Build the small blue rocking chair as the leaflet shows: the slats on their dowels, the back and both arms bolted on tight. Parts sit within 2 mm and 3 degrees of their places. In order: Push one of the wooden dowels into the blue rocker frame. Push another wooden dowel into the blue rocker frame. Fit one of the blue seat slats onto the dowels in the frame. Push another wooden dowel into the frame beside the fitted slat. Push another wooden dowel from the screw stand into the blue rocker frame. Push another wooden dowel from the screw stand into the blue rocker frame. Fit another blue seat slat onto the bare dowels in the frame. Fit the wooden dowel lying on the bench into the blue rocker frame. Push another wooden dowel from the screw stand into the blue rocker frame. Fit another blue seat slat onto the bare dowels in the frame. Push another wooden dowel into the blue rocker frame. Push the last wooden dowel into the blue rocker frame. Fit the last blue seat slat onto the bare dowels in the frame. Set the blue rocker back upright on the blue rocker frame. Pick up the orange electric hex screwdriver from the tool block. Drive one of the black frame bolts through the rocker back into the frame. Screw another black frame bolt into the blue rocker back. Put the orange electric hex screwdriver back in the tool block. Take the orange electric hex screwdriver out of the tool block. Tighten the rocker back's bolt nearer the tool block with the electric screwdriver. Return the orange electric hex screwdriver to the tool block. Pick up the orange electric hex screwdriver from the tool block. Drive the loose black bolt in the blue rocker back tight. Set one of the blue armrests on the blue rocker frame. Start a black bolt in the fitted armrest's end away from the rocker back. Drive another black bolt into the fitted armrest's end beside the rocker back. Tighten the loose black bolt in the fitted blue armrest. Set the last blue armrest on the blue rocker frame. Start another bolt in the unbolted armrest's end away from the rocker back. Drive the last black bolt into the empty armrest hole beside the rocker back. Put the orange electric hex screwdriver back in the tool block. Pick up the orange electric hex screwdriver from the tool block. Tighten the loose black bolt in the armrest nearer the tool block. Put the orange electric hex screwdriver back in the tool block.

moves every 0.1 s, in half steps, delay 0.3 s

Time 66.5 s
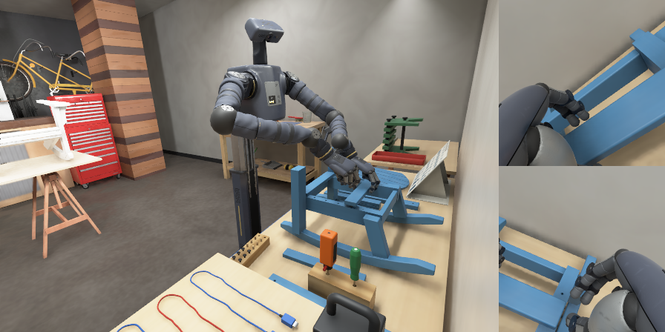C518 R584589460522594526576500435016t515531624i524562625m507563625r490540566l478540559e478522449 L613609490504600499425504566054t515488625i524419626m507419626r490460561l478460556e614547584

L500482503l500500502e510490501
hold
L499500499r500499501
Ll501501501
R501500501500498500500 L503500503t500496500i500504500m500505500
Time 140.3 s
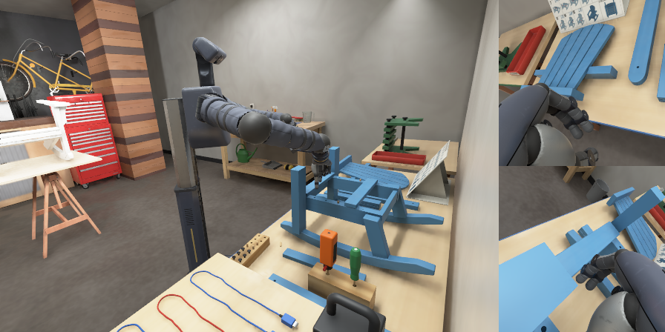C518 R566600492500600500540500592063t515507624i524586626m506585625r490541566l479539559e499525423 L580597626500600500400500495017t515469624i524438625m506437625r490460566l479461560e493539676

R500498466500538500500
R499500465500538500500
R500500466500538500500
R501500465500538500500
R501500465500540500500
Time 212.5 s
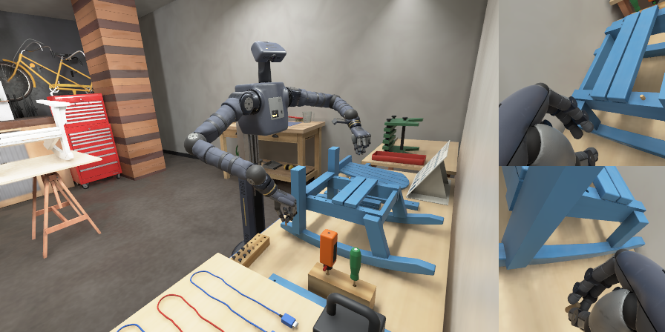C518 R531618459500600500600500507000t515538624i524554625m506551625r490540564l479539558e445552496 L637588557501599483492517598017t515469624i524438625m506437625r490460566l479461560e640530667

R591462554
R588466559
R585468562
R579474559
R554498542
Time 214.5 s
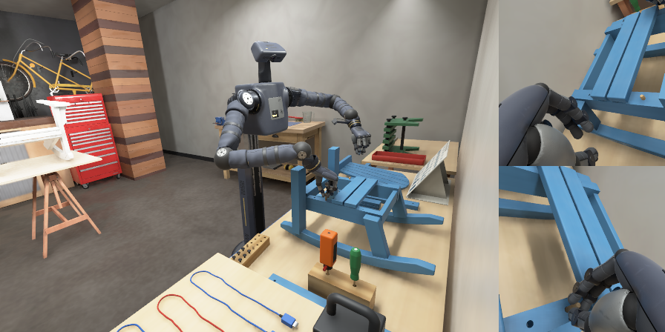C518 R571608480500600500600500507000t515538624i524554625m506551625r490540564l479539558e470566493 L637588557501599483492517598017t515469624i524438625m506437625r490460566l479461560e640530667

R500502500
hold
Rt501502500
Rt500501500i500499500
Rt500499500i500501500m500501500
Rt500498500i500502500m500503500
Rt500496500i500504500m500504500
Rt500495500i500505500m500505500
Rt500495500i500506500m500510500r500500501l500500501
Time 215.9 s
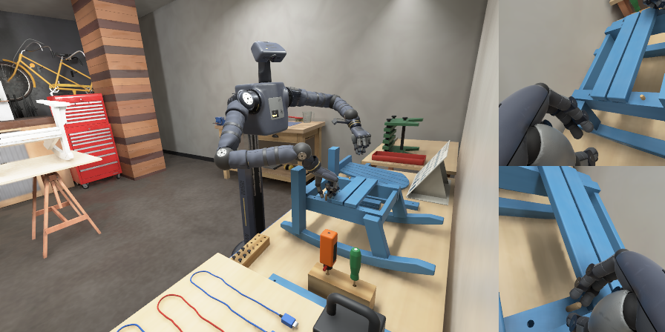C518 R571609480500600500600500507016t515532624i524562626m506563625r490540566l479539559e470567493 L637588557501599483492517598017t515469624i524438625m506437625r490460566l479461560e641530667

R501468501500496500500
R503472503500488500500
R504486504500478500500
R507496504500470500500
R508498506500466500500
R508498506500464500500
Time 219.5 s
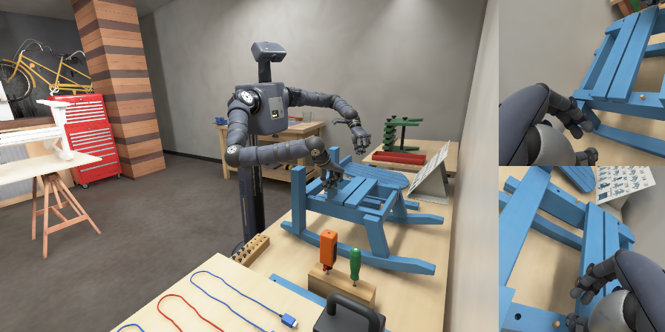C518 R574602482500600500583500556016t515531625i524562626m506563625r490540566l478539559e481563488 L637588557501599483492517598017t515469624i524438625m506437625r490460566l479461560e640530667

L483572528504532499500t500519500i500481500m500482500
L482578530506534497500t500512500
L482578530506534497500
R500500500 L480576531507534499500i500499500
L480578531507534499500
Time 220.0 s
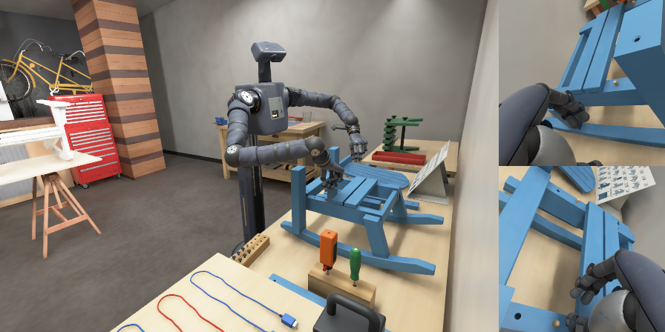C518 R574602482500600500583500556016t515531625i524562626m506563625r490540566l478539559e481563488 L634602563499599486514514598058t515490625i524416625m506416625r490460566l479461560e640532667

L480578531506536497500
L482578533506536497500
L480576531506534497500
L483572528504532499500e496532479
L484560524504526499500
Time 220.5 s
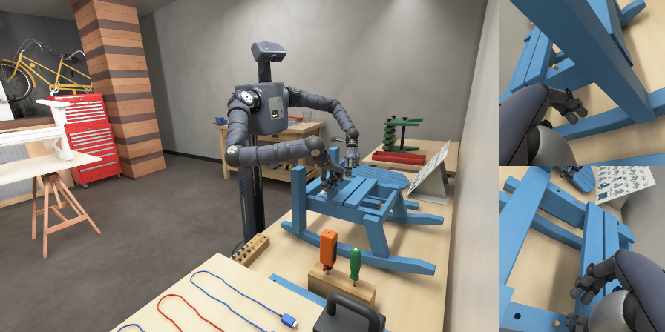C518 R574602482500600500583500556016t515531625i524562626m506563625r490540566l478539559e481563488 L628623571497600493544508590064t515493625i524414625m506414625r490460566l479461560e639541664

L489544517504520499500
L493524510501512499500
hold
hold
hold
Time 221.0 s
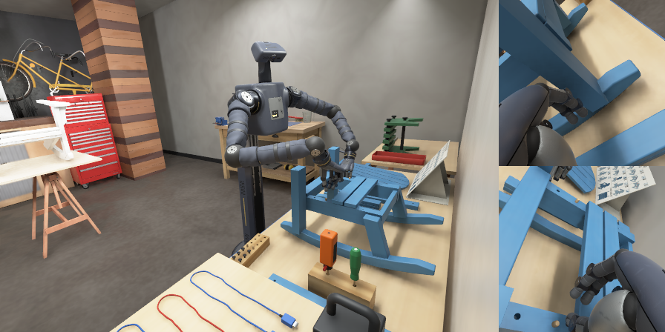C518 R574602482500600500583500556016t515531625i524562626m506563625r490540566l478539559e481563488 L625639577497600497564504577064t515493625i524414625m506414625r490460566l479461560e637547660

hold
L517512486
L535528473
L545538463
L547544462
L534546472
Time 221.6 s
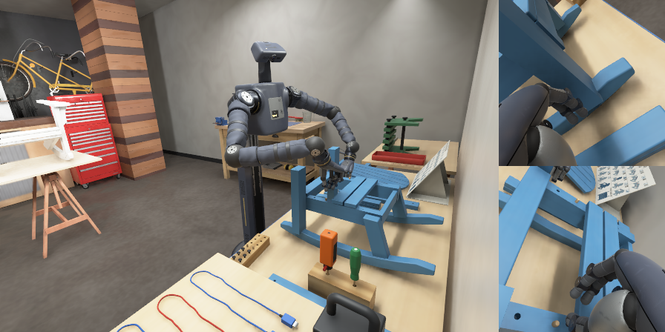C518 R574602482500600500583500556016t515531625i524562626m506563625r490540566l478539559e481563488 L627641576498600497564504577064t515493625i524414625m506414625r490460566l479461560e637550657

L517546486
L507544496
L501536499
L500522500
hold
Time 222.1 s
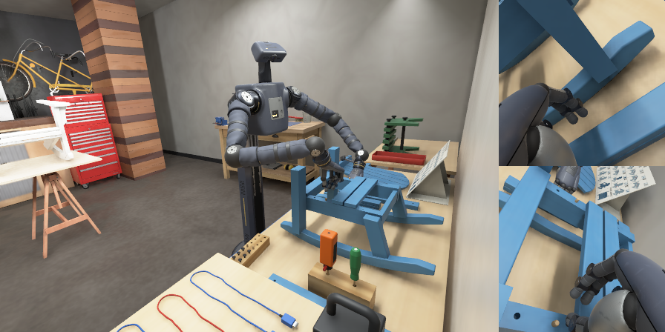C518 R574602482500600500583500556016t515531625i524562626m506563625r490540566l478539559e481563488 L635652569497600497564504577064t515493625i524414625m506414625r490460566l479461560e634560646

hold
hold
Lt500496500i500505500m500504500
L500500500t500495500m500505500
Li500505500
Lt500496500i500505500m500505500
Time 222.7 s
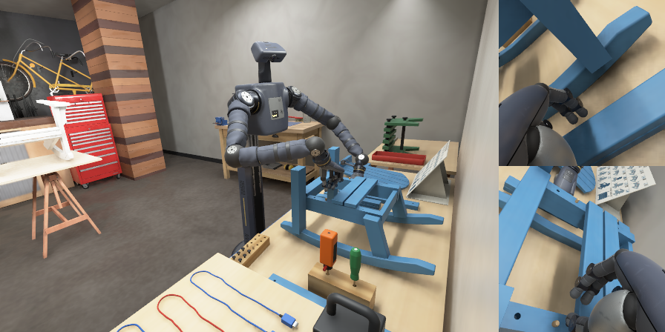C518 R574602482500600500583500556016t515531625i524562626m506563625r490540566l478539559e481563488 L635656569498600497564504577063t515493625i524414625m506414625r490460566l479461560e633561645

Lt500496500i500505500m500505500
Lt500496500i500505500m500505500
Lt500496500i500505500m500505500
Lt500496500i500505500m500505500
Lt500496500i500505500m500505500
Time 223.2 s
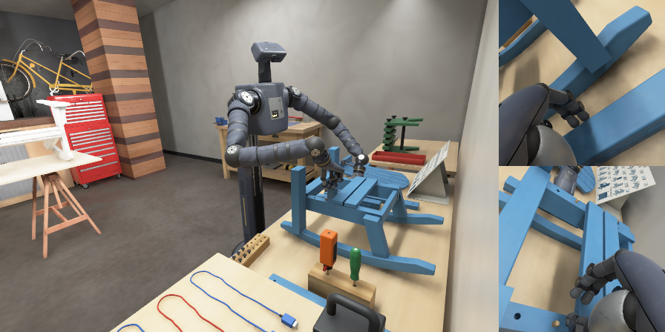C518 R574602482500600500583500556016t515531625i524562626m506563625r490540566l478539559e481563488 L635656569498600497564504577049t515486625i524422625m506422625r490460566l479461560e633561645

Lt500495500i500501500m500501500r500500499
Lt501486498i499504499m500504498r500500497l500500498
Lt501478495i499508498m500508497l501500497
Lt502478495i499510498m500509497r500500497
Lt501478495i499512498m500512497r500500497l501499497
Li499513498r500500497
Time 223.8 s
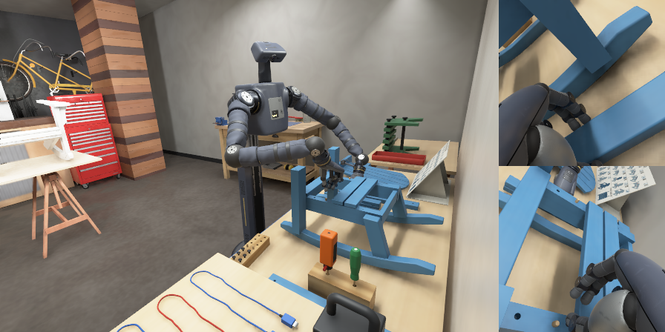C518 R574602482500600500583500556016t515531625i524562626m506563625r490540566l478539559e481563488 L635656569498600497564504577042t515483625i523426625m506426625r490460565l478461559e633561645

Lr500500497l500500498
Lr500500497l500500498
R501498499501500501500 L500496500
R503490492507506504500 L500480500t502478495i499511498r500499497l500499498e511482506
R504478482516512507500 L503460497
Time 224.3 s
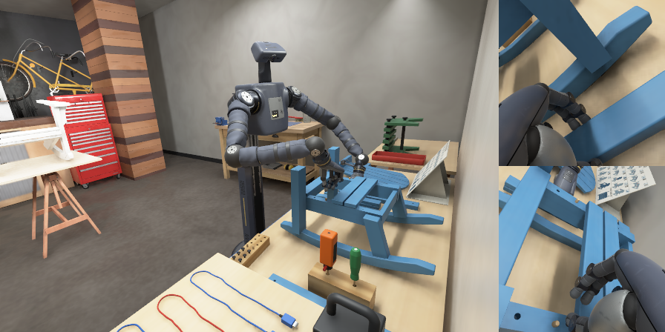C518 R574602482500600500583500556016t515531625i524562626m506563625r490540566l478539559e481563488 L635656569498600497564504577041t515482624i524427626m506426625r490460560l479460555e633561645

R506470472521518510500 L511440483
R506464466524520513500 L521428467r499499499l500499498
R504462465527522513500 L532420448
R504464467525522511500 L540418438e521464459
R504472473520518511500 L542418432r500499499e518464450
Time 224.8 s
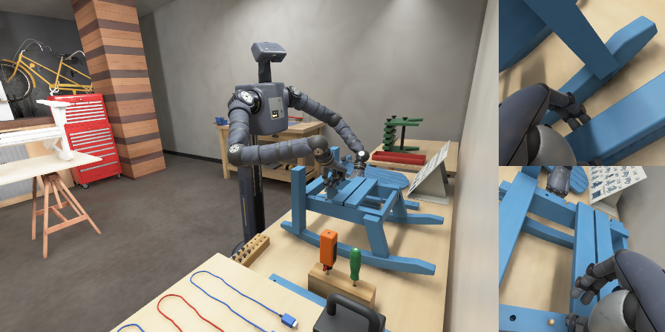C518 R575597478495599512588499548016t515531625i524562626m506563625r490540566l478539559e487561486 L637647566498600497564504577041t515482624i524426626m506426625r490459557l479459552e637555646

R503478477514512508500 L542416432e515466445
R501486487508506506500 L544416433
L544416433
R500500503500500500500 L541416433
L541416433
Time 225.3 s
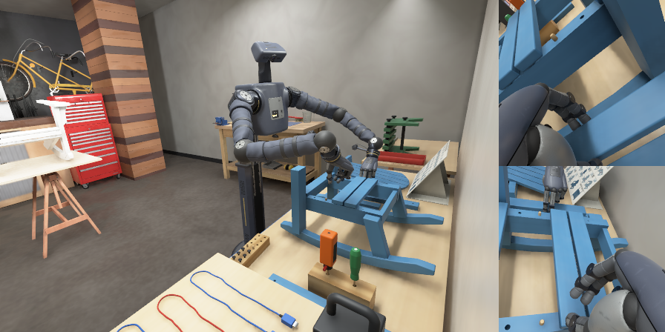C518 R576589471489594532594500533016t515531625i524562626m506563625r490540566l478539559e493557484 L648626550498600497564504577041t516482624i524426626m506426625r490458556l478459551e641546633

L538416431501496499500
L532420428501490499500e491458429
L517428429500478500500e496458448
L501440434500468500500
L486460446499464499500
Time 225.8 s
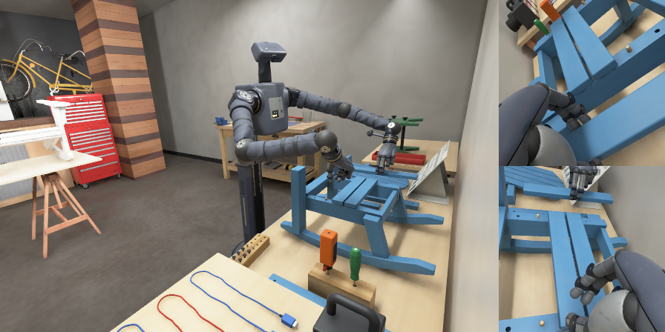C518 R576589472489594532594500533016t515531625i524562626m506563625r490540566l478539559e493557484 L658604532498600498563503578041t516482624i524426626m506426625r490458556l478459551e640537614

L474476460499462499500
L469490472499460499500
L465496476500462500500
L463498477500462500500
L463498477500460500500e506462500
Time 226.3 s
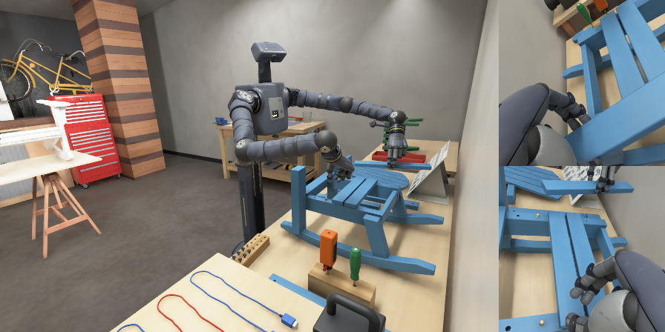C518 R576589472489594532594500533016t515531625i524562626m506563625r490540566l478539559e493557484 L656592517499600497537503593041t515482624i524426626m506426625r490458556l478459551e641531613

L463498477499460501500e503456492
L463498477499460501500
L462498476500460500500
L462498476500460500500
L459500479500460500500
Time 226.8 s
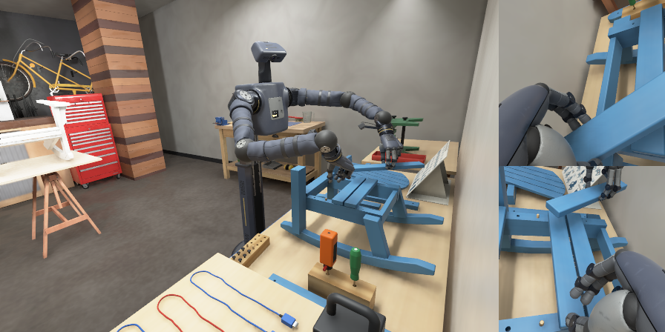C518 R576589472489594532594500533016t515531625i524562626m506563625r490540566l478539559e493557484 L647592511500600496502504600041t516482624i524426626m506426625r490458556l478459551e642521612

L453502482500460500500
L442504485500460500500
L431506487499460501500
L418510492499460501500e477514458
L407514497500462500500e470514448
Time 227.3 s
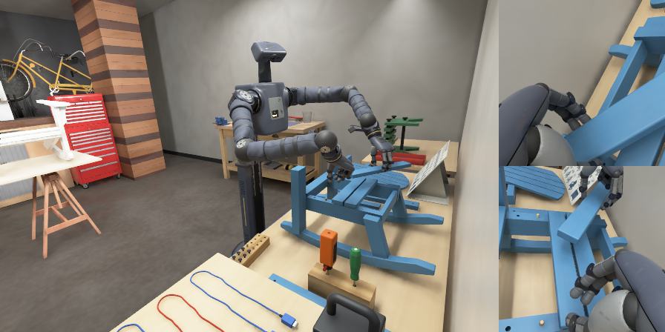C518 R576589472489594532594500533016t515531625i524562626m506563625r490540566l478539559e493557484 L636593505502600497467503594041t516482624i524426626m506426625r490458556l478459551e639517603

L395516503500464500500e465516442
L390520509500466500500
L391522510500466500500
L401524509500470500500
L435538506500482500500e459530459
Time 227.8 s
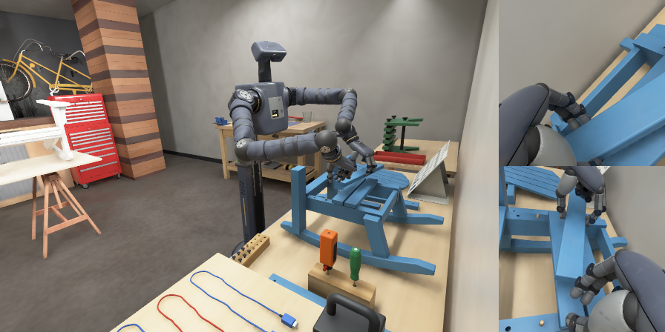C518 R576589472489594532594500533016t515531625i524562626m506563625r490540566l478539559e493558484 L612597504502600497437504578041t516482624i524426626m506426625r490458556l478459551e631522590

L472542503500492500500
L497530503
hold
L501500501
hold
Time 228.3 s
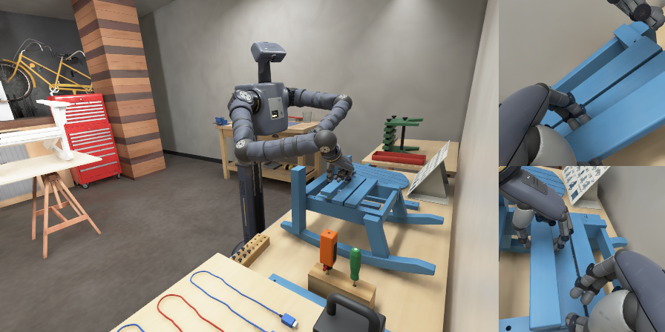C518 R576589472489594532594500533016t515531625i524562626m506563625r490540566l478539559e493557484 L594606506503600498424504565041t516482624i524426626m506426625r490458556l478459551e623529582

hold
L500498500
L501500501
L501502504499500501500
L500504506497500503500
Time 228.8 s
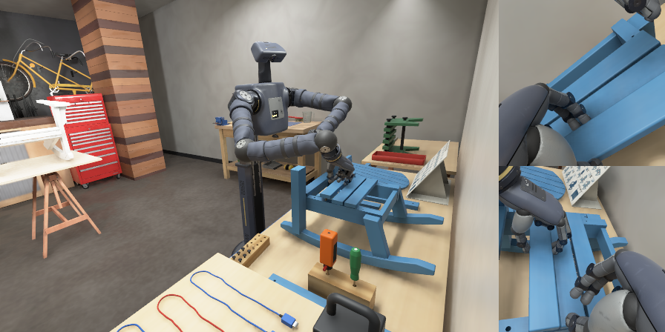C518 R576589472489594532594500533016t515531625i524562626m506563625r490540566l478539559e493557484 L594606506503600497424504565041t516482624i524426626m506426625r490458556l478459551e623529582

L500506503
hold
L500502500
hold
hold
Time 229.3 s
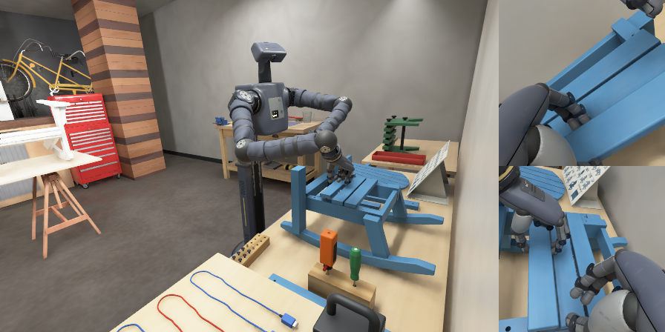C518 R576589472489594532594500533016t515531625i524562626m506563625r490540566l478539559e493557484 L594607507502600496424504565041t516482624i524426626m506426625r490458556l478459551e623530583

hold
L499498501
hold
L497502503497500494500
L496504504491500489500
L493506504489502486500
L496504504489500486500
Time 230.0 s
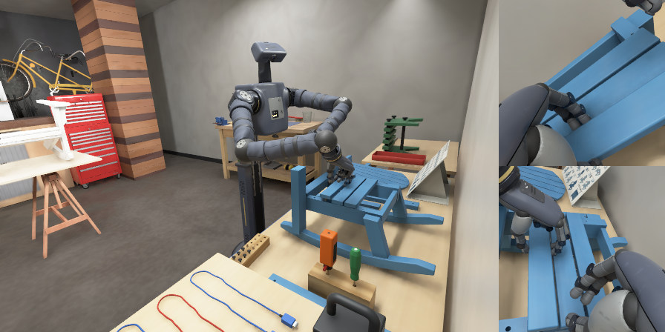C518 R576589472489594532594500533016t515531625i524562626m506563625r490540566l478539559e493557484 L594608507502600496424504565041t516482624i524426626m506426625r490458556l478459551e623531582

L497502503492500492500
L499500501
hold
hold
Lt501484497i499509498m499508498r500499500
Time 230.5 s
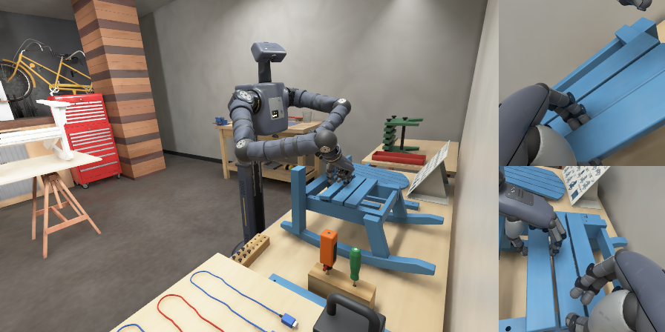C518 R576589472489594532594500533016t515531625i524562626m506563625r490540566l478539559e493557484 L594609507512598488426517565041t516482624i524426626m506426625r490458556l478459551e622533582

Lt501489499i500508499m499507498
Lt500493499i500506498m500506498
Lt500495500i500505499m500505499
Lt500496500r500500501l500500501
Lt500496500i499504500m500504499r500501502l501501502
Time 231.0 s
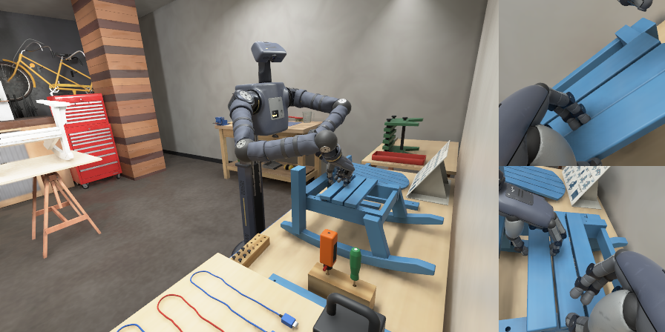C518 R576589472489594532594500533016t515531625i524562626m506563625r490540566l478539559e493557484 L594609507511599488425516565041t515482624i524425626m506425626r490457556l478459551e622533582

Lt500497500r500501503l501501503
Lm500503499r500501503l501501503
L499500501t500498500i500503500m500503499
Lt500499500i500501500m500501500r500500499l500500499
Lt500501500i500499500m500499500
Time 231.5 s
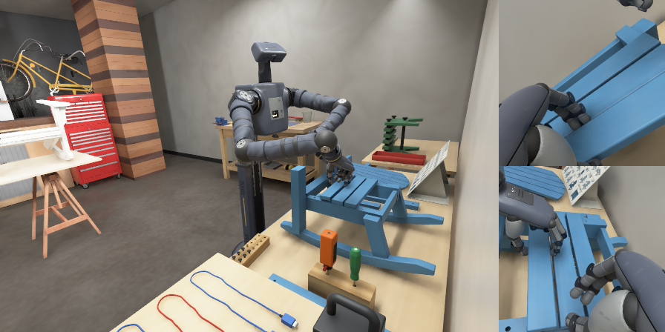C518 R576589472489594532594500533016t515531625i524562626m506563625r490540566l478539559e493557484 L594609507512599488425517564043t515483625i524425626m506425626r490458559l479460553e622533582

Lt500502500i500498500m500498500
Lt500504500i500497500m500496500
L500500500t500505500i500496500m500495500
Lt500503500i500496500m500494500r500500502l500500502
Li500498499m500494499r500500504l501502503
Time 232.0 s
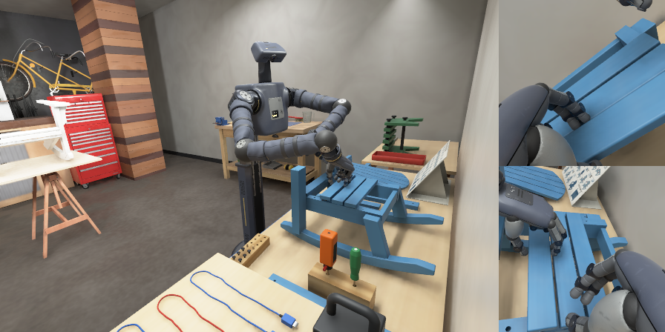C518 R576589472489594532594500533016t515531625i524562626m506563625r490540566l478539559e493557484 L594609507512599488426517565047t515485625i524422626m506423626r490458558l478460553e622533582

L501498499m501495499l500501505
L501486499506500506500m501499500r500500503
L501472499511500511500m500502500l500500503e507470499
L503468497513500513500r500500502e508466500
L504472499513500510500l501500502e507476501
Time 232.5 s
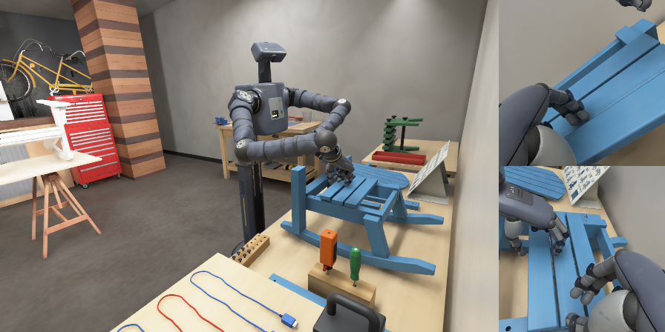C518 R576589472489594532594500533016t515531625i524562626m506563625r490540566l478539559e493557484 L594608507511599489425515565055t515488625i524419625m507417625r490458562l478461557e622532582

L503482500507500507500e506488503
L500494500503500503500r500501501e501498501
hold
Lr500501501
Lr500501501
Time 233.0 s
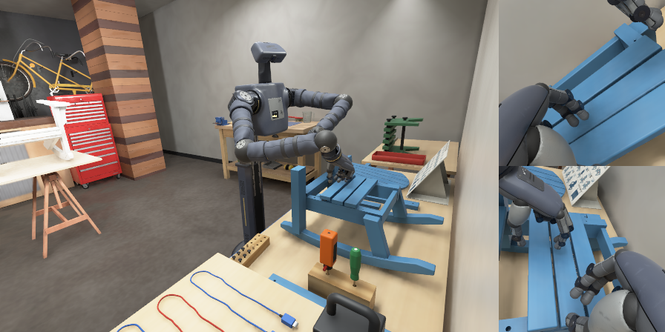C518 R576589472489594532594500533016t515531625i524562626m506563625r490540566l478539559e493557484 L594602507503600497425504566054t515488625i524419625m506419625r490458564l479461560e624527582

hold
Le501514504
Le504544516
Le503570525
Le499580530
Le492580528
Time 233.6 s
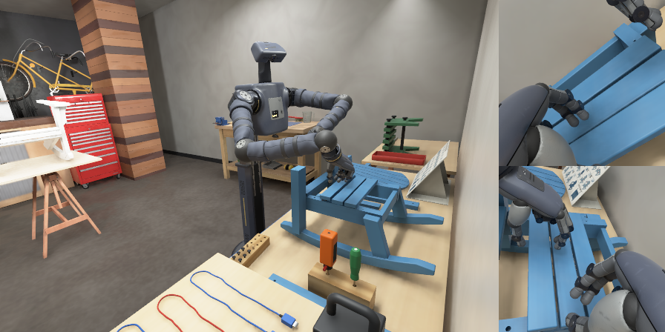C518 R576589472489594532594500533016t515531625i524562626m506563625r490540566l478539559e493557484 L594602507503600498425504566054t515488625i524419625m506419625r490460566l479461560e624531583

Le486574525
Le480570523
Le477562520
hold
hold
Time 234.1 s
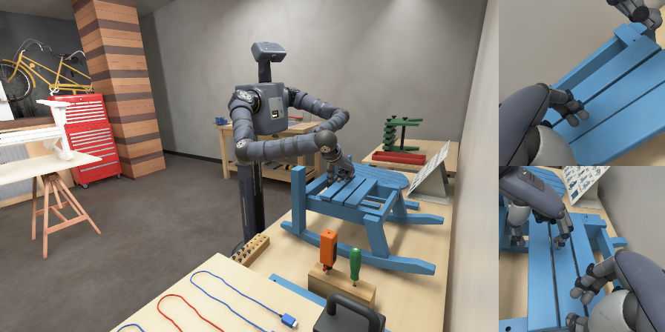C518 R576589472489594532594500533016t515531625i524562626m506563625r490540566l478539559e493557484 L594602507503600498425504566054t515488625i524419625m506419625r490460566l479461560e621551590

hold
R499510510493494496500 L508498508499510499500t500498500i500503500m500502500
R497522523486488492500 L518498521496520499500t500489500i500511500m500511500
R496530533479482490500 L528500531496526499500t500488500i500512500m500512500
R497534537475480489500 L533500535496532499500t500488500i500512500m500512500
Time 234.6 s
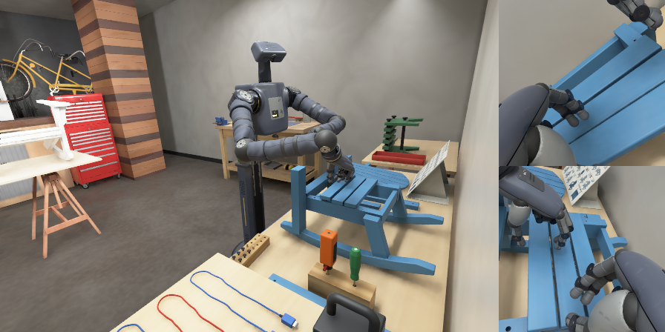C518 R576589472489594532594500533016t515531625i524562626m506563625r490540566l478539559e492558484 L594602507503600497425504566054t515488625i524419625m506419625r490460566l479461560e621555593

R496538538473478487500 L534498534494534497500t500489500i500507500m500510500
R496538535475480486500 L534498534494534497500t500496500i500505500m500505500
R496532530479482487500 L534500534494534497500t500495500i500504500m500504500
R496522521486486492500 L534500534494536497500t500497499i500502500
R499512513493492496500 L534498534494536497500t501489497i499505499m500505498r500500498l500500498
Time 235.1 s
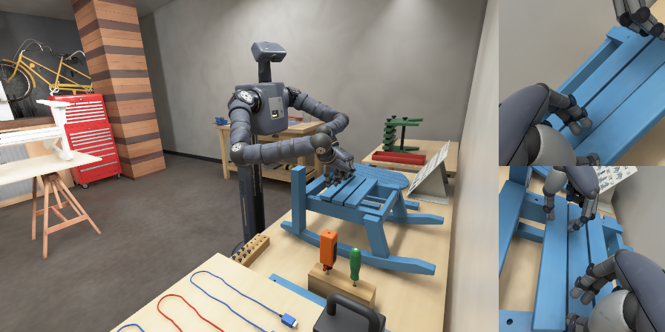C518 R575598480495599510587500549016t515531625i524562626m506563625r490540566l478539559e485563487 L602602515504600492446509583023t515472625i524434625m506435625r490460566l479461560e632552609

L535498535496534499500t500499500i500501500m500501500r500500501l500500499
R500500500 L534500534496532499500r500500501l500500501
L531500531494532497500l500500501
L527498527496528499500
R500500500 L523500520497520500500
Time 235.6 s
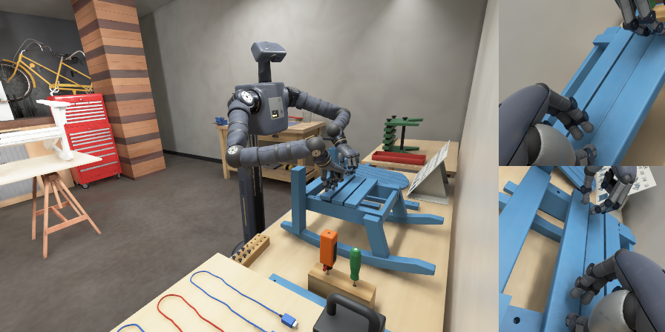C518 R575603483500600500583500556016t515531625i524562626m506563625r490540566l478539559e482564489 L611602524503599486475514596012t515466624i523439625m506439625r490460565l479461559e640546627

R500510500 L511510511497510500500e506486514
R500518500 L503518503e500500503
R500524500 L499522499
R499524499 L499524499
R499524501 L500524500
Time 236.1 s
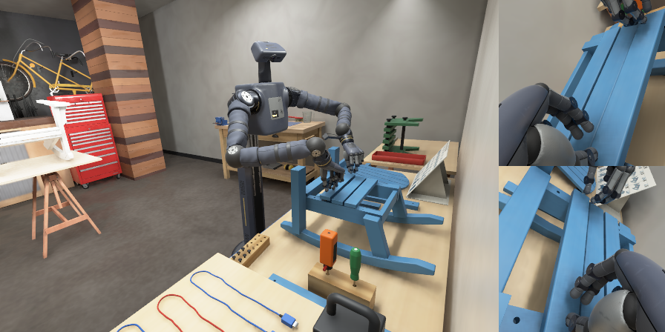C518 R575604483500600500583500556016t515531625i524562626m506563625r490540566l478539559e482565489 L616603529502598482493518598016t515469625i524438625m506438625r490460566l479461560e643542634

R499528501 L500528500
R500534500t500499500 L501534499
R501538499 L503538497
R501538499501500501500 L503536497t502502500
R500534497i500501500 L504530496t502505501
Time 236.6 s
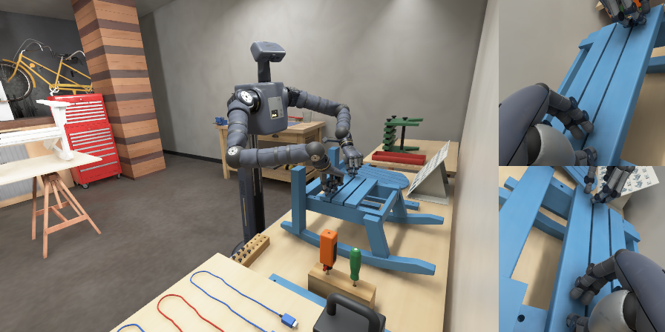C518 R575607483501600500583499556016t514531624i524562626m506563625r490540566l478539559e482566490 L616607529502598482493519598015t514467624i524438625m506438625r490460566l479461560e642544634

R500514497 L506508494t503508502
R500490497 L506484494t503510503
R500470497t502500500 L503464494t502511503
R500456500t501500500 L500454500t500505502
R496466504 L497468506t499499500
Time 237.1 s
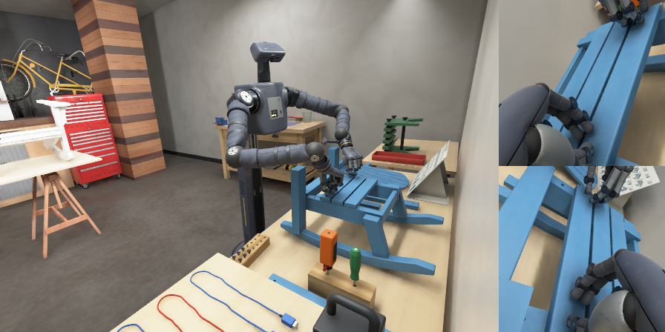C518 R575608483500600500583500556017t514531624i523562625m506563625r490540566l478539559e482566490 L616607529502598482493518598012t515465623i524438625m506438625r490460566l479461560e642544634

L499488504t499496499
hold
hold
hold
hold
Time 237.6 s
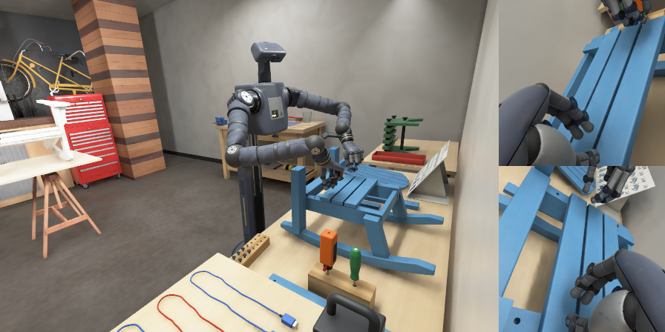C518 R575601483500600500583500556017t515531624i524562625m506563625r490540566l478539559e482564488 L616600529502598482493518598017t516470624i524438625m506438625r490460566l479461560e643541635

R500498503
hold
R500500500
L499500499
hold
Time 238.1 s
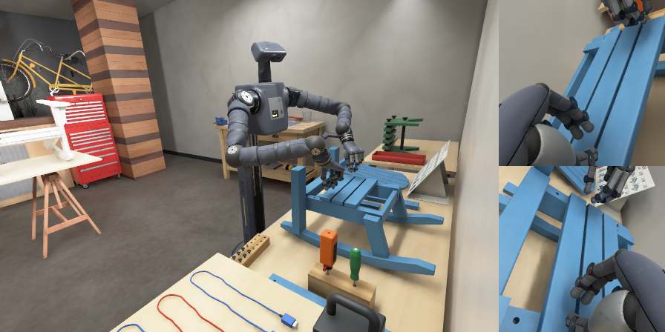C518 R575601483500600500583500556017t515531624i524562625m506563625r490540566l478539559e482564488 L616601529502598482493518598016t515469624i524438625m506438625r490460566l479461560e643541635

hold
R479500484500504500500 L510476513
R456500465500508500500 L521452524
R432500446500512500500 L531428534e516440541
R418500438500514500500 L533414541
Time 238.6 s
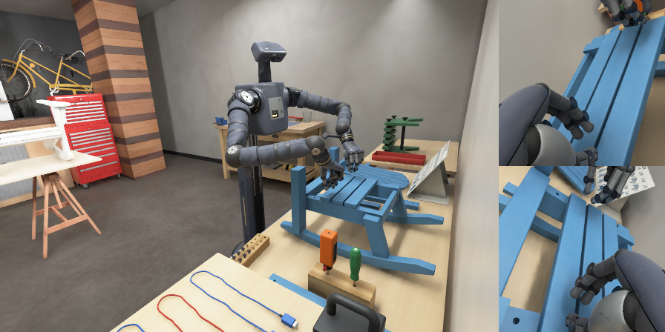C518 R575601483500600500583500556017t515531624i524562625m506563625r490540566l478539559e480563488 L616600529501598482493518598016t515469624i524438625m506438625r490460566l479461560e643540636

R412500432500516500500 L535406544
R412504432500516500500 L537406545
R409512441499516501500 L538408544
R405520448499518501500 L535414541
R401530461500518500500 L528430534
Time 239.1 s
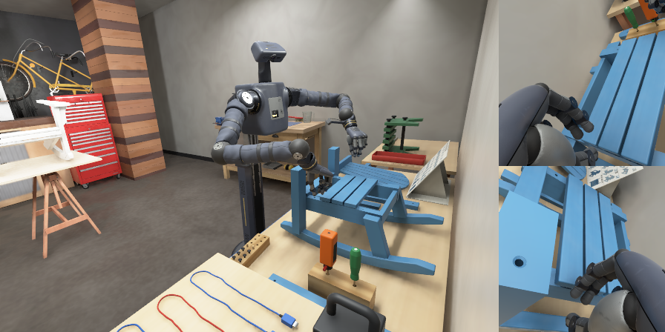C518 R555601468501600500589499545017t515531624i524563625m506563625r490540566l478539559e463557489 L625579538502598482493518598016t515469624i524438625m506438625r490460566l479461560e646524649

R401538472500518500500e428458518 L518450524
R404548486500516500500e431456521 L510474513
R407556497501516501500 L504490504e500490503
R410564509501516501500 Le501492499
R412566514499516501500
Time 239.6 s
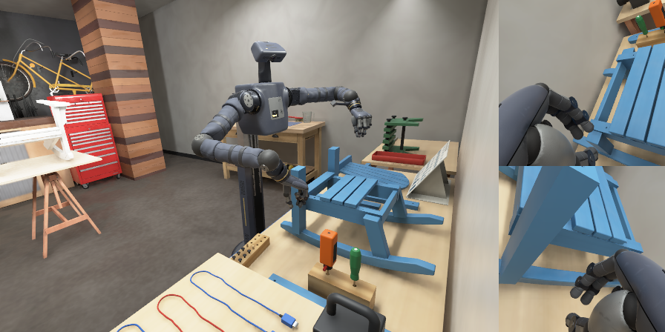C518 R530608457501600500595499530017t515531624i524563625m506563625r490540566l478539559e444547493 L632561547502598482493518598016t515469624i524438625m506438625r490460566l479461560e644516659

R411566519499516501500
R411566519500516500500
R412566517500514500500
R419564516501514501500
R443556511501510501500
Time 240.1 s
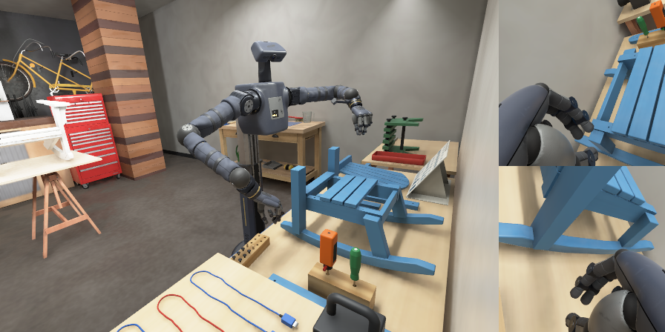C518 R506625459500600500599500516017t515531624i524563625m506563625r490540566l478539559e431540501 L632560548502598482493518598016t515469624i524438625m506438625r490460566l479461560e644515659

R470548507
R492528503499502501500
R499510501
hold
hold
